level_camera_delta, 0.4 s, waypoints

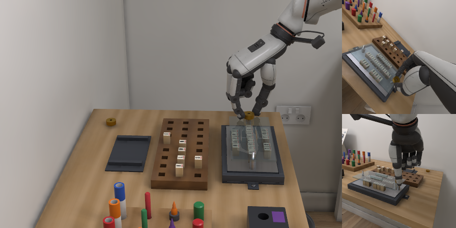R 187 564 1155, -1 100 1, -98 -1 -18, 9, tips 16 45 177, 26 88 178, 9 63 101, -14 59 91, -30 57 82. Base. Camera 642, -1 44 90, 100 2 0

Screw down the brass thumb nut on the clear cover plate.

R500500500500500500508t505494500i496505500m500500499r500500500l500500500 B500500500
